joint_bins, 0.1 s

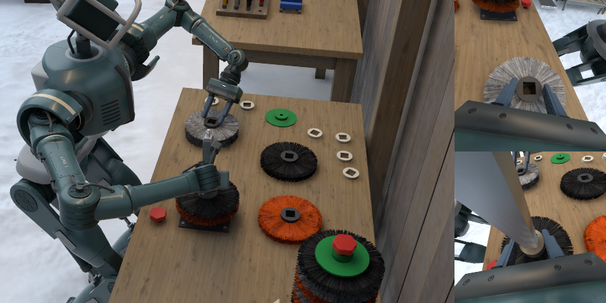R joints 92 49 -97 99 -44 63 -72, 425 -87 872, -24 71 -67, 95 31 -1, 48. L joints 110 91 -127 116 -47 69 -90, 304 276 815, -14 -74 -66, -98 18 1, 52. Torso joints 263. Base. Camera 849 -1239 1932, -24 75 -62, 94 33 3

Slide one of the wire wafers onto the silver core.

125 127 127 128 127 126 127 89 128 128 128 128 128 128 128 99 128 128 128 128
